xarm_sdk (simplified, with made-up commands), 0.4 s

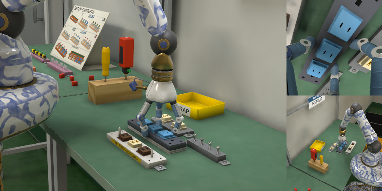R 311 -340 25, -1 1 -100, 91 -42 -1, 67, tips 0 -47 147, 33 20 146, -33 20 146. Base. Camera -674 -937 467, 80 53 -28, 56 -83 3
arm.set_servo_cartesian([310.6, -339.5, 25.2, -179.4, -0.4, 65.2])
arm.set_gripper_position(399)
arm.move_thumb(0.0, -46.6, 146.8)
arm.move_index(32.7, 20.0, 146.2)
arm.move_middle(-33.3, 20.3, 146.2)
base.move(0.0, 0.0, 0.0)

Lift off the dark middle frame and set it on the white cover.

arm.set_servo_cartesian([310.5, -339.3, 24.0, -179.5, -0.3, 65.2])
arm.set_gripper_position(438)
arm.move_thumb(0.0, -50.4, 146.8)
arm.move_index(35.2, 21.5, 146.1)
arm.move_middle(-35.6, 21.8, 146.4)
